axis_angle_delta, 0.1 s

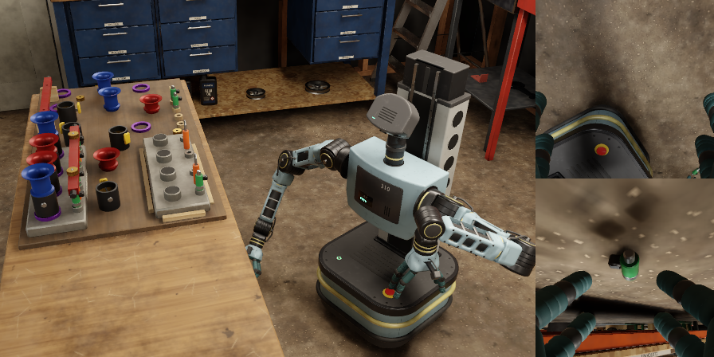R 347 -441 53, 70 26 -67, -35 94 0, 47, tips 19 -32 132, 19 31 131, -19 31 131, -19 -32 131. L 354 352 571, 0 0 -100, 87 -50 0, 112, tips 19 66 131, 19 -66 131, -19 -66 131, -19 66 131. Base. Camera 1457 1008 1702, -55 -64 -54, -76 65 1

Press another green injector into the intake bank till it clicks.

right position: 0.0 -0.1 -0.7; rotation: -0.79 0.50 -0.36 0.5; gripper: 4.7; index: 0.0 0.0 0.0; middle: 0.0 0.0 0.0; ring: 0.0 0.1 0.0
left position: 0.0 0.0 0.0; rotation: 0.35 0.94 -0.01 0.1
base: 0.0 0.0 0.0
